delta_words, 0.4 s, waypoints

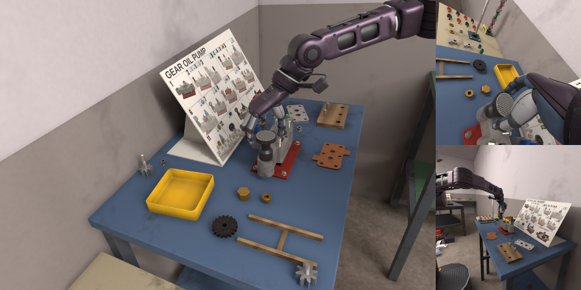R 73 378 566, 0 100 -1, -97 0 -25, 61, tips 12 2 104, 20 76 106, 5 76 105, -8 34 54, -18 33 49. Base. Camera 518, -6 57 82, 100 10 0

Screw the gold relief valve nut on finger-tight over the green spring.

R right 4 up 19 near 2 cw 2 open 1t500500500i500500500m500500500r500500501l500500501 B500500500
